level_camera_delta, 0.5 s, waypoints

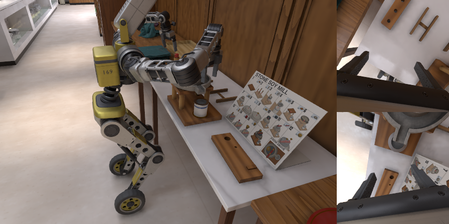R 197 419 965, 0 100 1, 67 -1 74, 83. L 15 445 1527, 20 97 16, 62 0 -79, 110. Base. Camera 697, 0 54 84, 100 -1 0

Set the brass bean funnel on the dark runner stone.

R524525423499500500500 L500500500500500500500 B500500500
